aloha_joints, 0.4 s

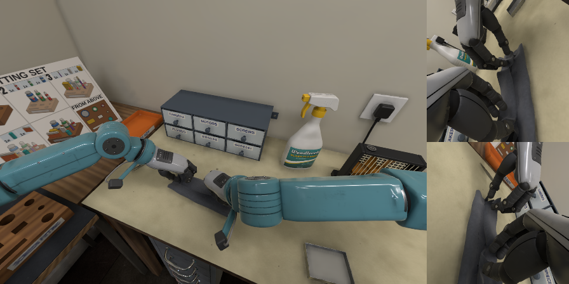R joints 92 13 -100 114 -147 66 -122, 448 80 42, 25 -4 -97, 59 80 12, 16, tips 15 31 124, 21 63 125, 4 63 125. L joints 47 62 -43 120 80 -54 -35, 473 206 44, 26 -3 -97, -27 96 -11, 17, tips 15 -31 124, 21 -63 125, 4 -63 125. Torso joints 237. Base. Camera 179 23 479, 73 21 -66, 27 -96 0
[0.818, 1.086, -0.755, 2.087, 1.390, -0.937, -0.610, 0.17, 0.015, -0.031, 0.124, 0.021, -0.063, 0.125, 0.004, -0.063, 0.125, 1.611, 0.224, -1.751, 1.993, -2.571, 1.151, -2.123, 0.17, 0.015, 0.031, 0.124, 0.021, 0.063, 0.125, 0.004, 0.063, 0.125, 0.237, 0.000, 0.000, 0.000]

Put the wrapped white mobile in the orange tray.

[1.059, 0.800, -0.840, 1.842, 1.403, -1.218, -0.515, 0.52, 0.015, -0.014, 0.124, 0.021, -0.079, 0.125, 0.004, -0.079, 0.125, 1.713, 0.328, -1.661, 2.183, -2.387, 1.226, -2.115, 0.17, 0.015, 0.032, 0.124, 0.022, 0.063, 0.125, 0.004, 0.063, 0.125, 0.237, 0.000, 0.000, 0.000]
